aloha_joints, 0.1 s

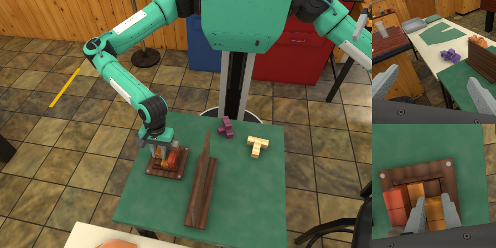R joints 73 44 -80 99 -111 83 54, 634 -229 954, 18 0 -98, 0 -100 0, 25. L joints 46 53 20 138 -102 99 3, 447 345 1366, 88 -34 -34, -46 -81 -36, 110. Torso joints 694. Base. Camera 1068 16 1723, -60 -18 -78, -22 97 -6
[0.795, 0.921, 0.344, 2.414, -1.776, 1.723, 0.058, 1.00, 1.271, 0.775, -1.403, 1.726, -1.937, 1.451, 0.945, 0.22, 0.694, 0.000, 0.000, 0.000]

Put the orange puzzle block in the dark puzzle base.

[0.796, 0.922, 0.342, 2.413, -1.776, 1.723, 0.059, 1.00, 1.269, 0.777, -1.404, 1.729, -1.938, 1.450, 0.946, 0.32, 0.694, 0.000, 0.000, 0.000]
